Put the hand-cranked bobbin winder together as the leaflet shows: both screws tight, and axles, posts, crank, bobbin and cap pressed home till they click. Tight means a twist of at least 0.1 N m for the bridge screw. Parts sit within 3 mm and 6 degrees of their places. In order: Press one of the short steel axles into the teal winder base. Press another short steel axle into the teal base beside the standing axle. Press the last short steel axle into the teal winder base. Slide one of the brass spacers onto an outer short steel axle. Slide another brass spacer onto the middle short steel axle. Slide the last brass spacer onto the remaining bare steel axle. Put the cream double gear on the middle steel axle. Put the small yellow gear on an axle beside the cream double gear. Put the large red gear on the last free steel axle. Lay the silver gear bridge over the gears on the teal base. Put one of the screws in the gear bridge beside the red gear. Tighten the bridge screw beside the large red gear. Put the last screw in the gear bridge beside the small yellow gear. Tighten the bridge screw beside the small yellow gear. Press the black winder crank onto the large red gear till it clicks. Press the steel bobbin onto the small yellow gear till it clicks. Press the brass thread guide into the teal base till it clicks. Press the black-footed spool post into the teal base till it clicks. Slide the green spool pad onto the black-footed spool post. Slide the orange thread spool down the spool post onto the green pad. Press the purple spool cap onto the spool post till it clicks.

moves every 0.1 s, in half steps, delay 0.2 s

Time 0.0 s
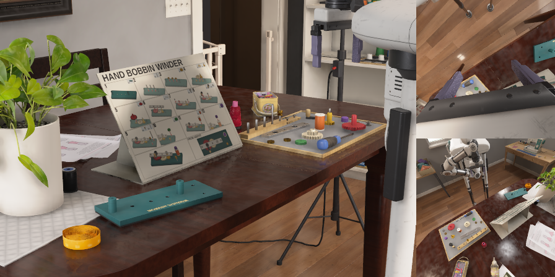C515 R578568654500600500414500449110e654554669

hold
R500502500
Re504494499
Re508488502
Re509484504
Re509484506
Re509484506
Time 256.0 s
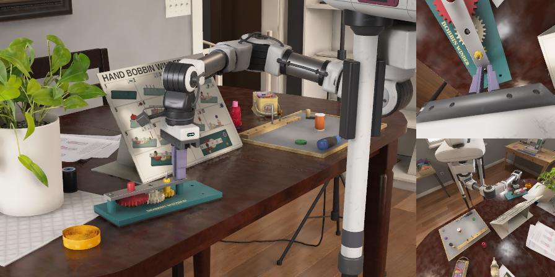C515 R484629631498600502470497595010e532568706

R500498502497606504500
R500498502497606504500
R500498502498606502500
R500498502498606502500
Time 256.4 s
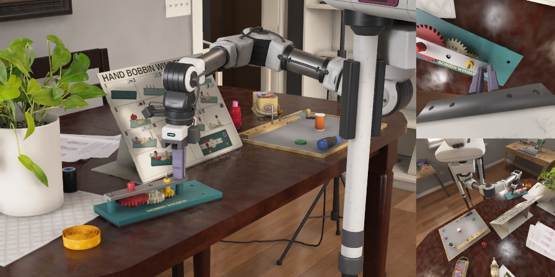C515 R484629631497600502547499588010e533564706

R500498502498606502500e503486496
R500498500498606502500
R500498500498606502500
R500498500497604504500
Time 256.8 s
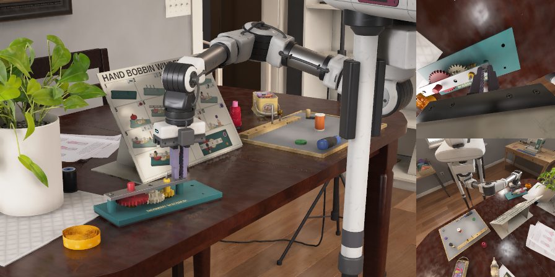C515 R484629631498600502596501529010e534561705

R500498502498580502500
R500498502498540502500
hold
hold
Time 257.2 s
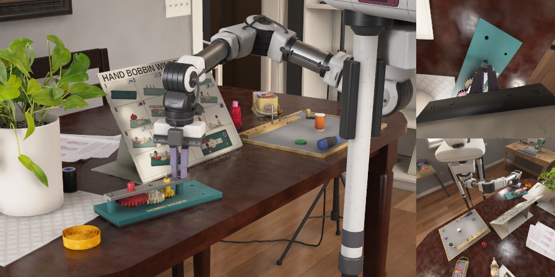C515 R484629631498600502596503473010e535557704

R500498500500500500510
R500498500500500500508
hold
hold
hold
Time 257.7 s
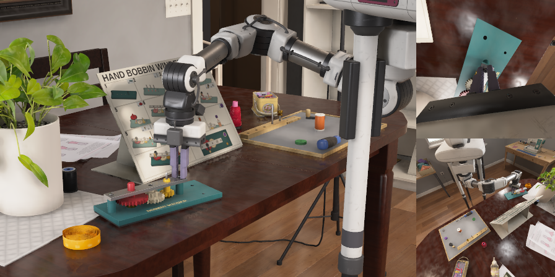C515 R484629631497600502596503473018e535557704

hold
R500500500502492500500
R500500500502456498500
R500500498502418498500
R500502500502398498500
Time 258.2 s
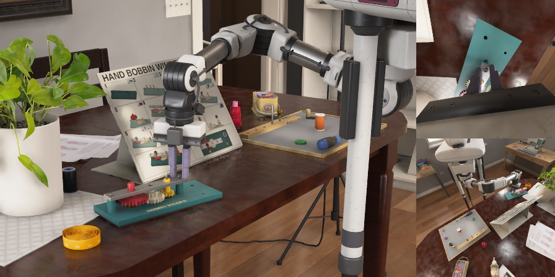C515 R484629631497600502598503479018e535558704

R500502500502394498500
R500500500502396498500
R500500500504396499500
R500500500504394499500
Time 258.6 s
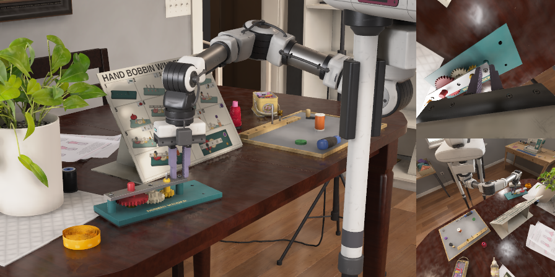C515 R484629631498600502586501551018e534562705

R500500500502394498500
R500500500502396498500
R500500500504396499500
R500500500504394499500
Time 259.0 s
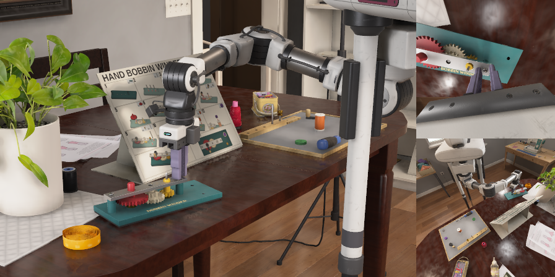C515 R484629631497600502525499597018e533566706

R500500500502394498500
R500500500502396498500
R500500500504396499500
R500500500504394499500e496520501
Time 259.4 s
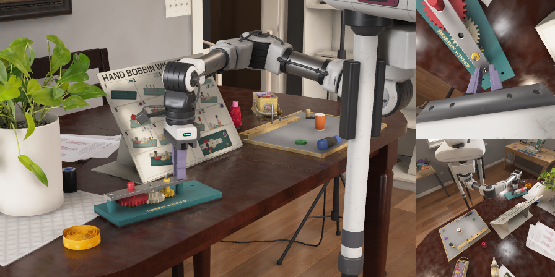C515 R484629631497600502449497586018e533569707

R500500498502394498500
R500502500503394496500
R500500500505396497500
R500500500502396498500
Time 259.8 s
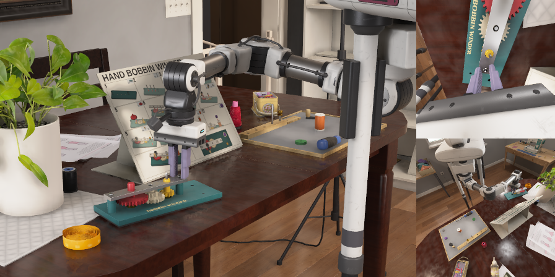C515 R484629631497600502403497525018e532572707

R500500500502394498500
R500500500502394498500
R500500500502396498500
R500500500504396499500
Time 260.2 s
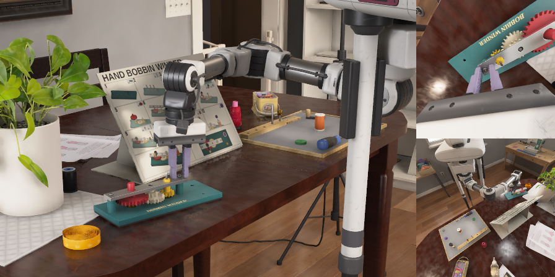C515 R484629631497600502414499449018e532574707

R500500500504394499500
R500500500502394498500
R500500500502396498500
R500500500504396499500e498514500
